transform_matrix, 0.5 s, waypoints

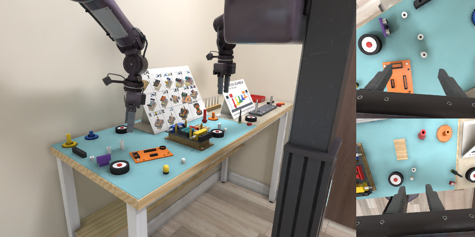R 298 -221 182, 0 0 -100, -3 -100 0, 38. L 426 208 105, 9 13 -99, 82 -57 0, 90. Base. Camera -202 695 364, 61 -74 -29, -77 -64 1
right matrix: 0.999 -0.035 0.000 0.298 -0.035 -0.999 -0.001 -0.221 0.000 0.001 -1.000 0.182; gripper: 0.038
left matrix: 0.565 0.820 0.093 0.426 0.809 -0.573 0.131 0.208 0.160 0.001 -0.987 0.105; gripper: 0.090
base: 0.000 0.000 0.000

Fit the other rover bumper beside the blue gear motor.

right matrix: 0.999 -0.035 0.000 0.298 -0.035 -0.999 0.000 -0.221 0.000 0.000 -1.000 0.182
left matrix: 0.045 0.999 0.014 0.535 0.966 -0.047 0.256 0.333 0.256 0.002 -0.967 0.083
